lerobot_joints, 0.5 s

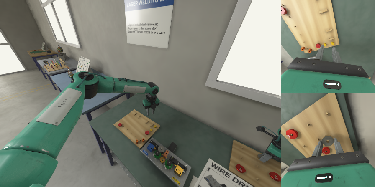R joints 94 64 -122 74 -80 63 -39, 600 -585 65, 0 -1 -100, 72 -70 1, 39. L joints 97 19 -114 73 104 -71 -92, 695 96 153, -1 -1 -100, 60 -80 0, 29. Torso joints 738. Base. Camera 142 21 689, 81 22 -55, 26 -96 0
{"right_j1.pos": 93.8, "right_j2.pos": 63.7, "right_j3.pos": -122.0, "right_j4.pos": 73.5, "right_j5.pos": -80.2, "right_j6.pos": 63.0, "right_j7.pos": -38.6, "right_grip.pos": 36, "left_j1.pos": 96.9, "left_j2.pos": 18.7, "left_j3.pos": -113.6, "left_j4.pos": 73.0, "left_j5.pos": 103.6, "left_j6.pos": -71.3, "left_j7.pos": -92.4, "left_grip.pos": 26, "t1.pos": 738.0, "forward.pos": 0.0, "left.pos": 0.0, "turn_left.pos": 0.0}

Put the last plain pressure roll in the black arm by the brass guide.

{"right_j1.pos": 99.5, "right_j2.pos": 64.0, "right_j3.pos": -124.9, "right_j4.pos": 93.5, "right_j5.pos": -87.6, "right_j6.pos": 63.3, "right_j7.pos": -33.1, "right_grip.pos": 26, "left_j1.pos": 97.0, "left_j2.pos": 18.7, "left_j3.pos": -113.6, "left_j4.pos": 72.9, "left_j5.pos": 103.7, "left_j6.pos": -71.4, "left_j7.pos": -92.4, "left_grip.pos": 26, "t1.pos": 736.8, "forward.pos": 0.0, "left.pos": 0.2, "turn_left.pos": 0.0}
